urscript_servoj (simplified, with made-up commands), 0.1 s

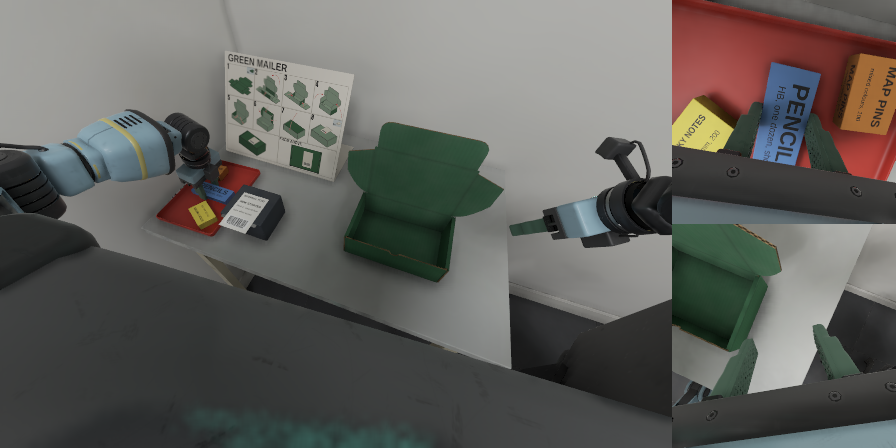R joints 132 62 -117 120 81 -56 31, 492 -259 202, 38 21 -90, 50 -87 1, 60. L joints 88 57 -86 68 72 -75 99, 533 532 23, 1 21 -98, 100 -10 -1, 45. Torso joints 458. Base. Head 16 55. Camera 151 20 564, 55 16 -82, 28 -96 0
right: servoj([2.3001, 1.0863, -2.0453, 2.1030, 1.4162, -0.9718, 0.5350])
right: rq_move(116)
left: servoj([1.5407, 0.9963, -1.4957, 1.1811, 1.2556, -1.3009, 1.7249])
left: rq_move(150)
set_torso([0.458])
set_base([0.000, 0.000, 0.0000])
set_head([0.2800, 0.9589])

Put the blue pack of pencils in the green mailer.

right: servoj([2.3002, 1.0875, -2.0455, 2.1040, 1.4158, -0.9718, 0.5349])
left: servoj([1.5784, 1.0265, -1.4752, 1.2324, 1.2570, -1.3618, 1.7299])
left: rq_move(157)
set_base([0.000, 0.000, -0.0005])
